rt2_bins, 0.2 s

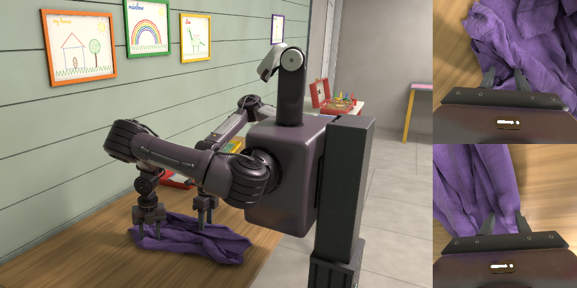R 378 -79 800, 0 7 -100, 1 -100 -7, 45. L 496 93 798, 0 0 -100, -70 -71 0, 42. Base. Camera -254 885 1486, 49 -81 -31, -85 -52 0

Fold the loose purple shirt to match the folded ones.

0 128 128 128 128 128 128 161 128 128 128 128 128 128 157 128 128 128
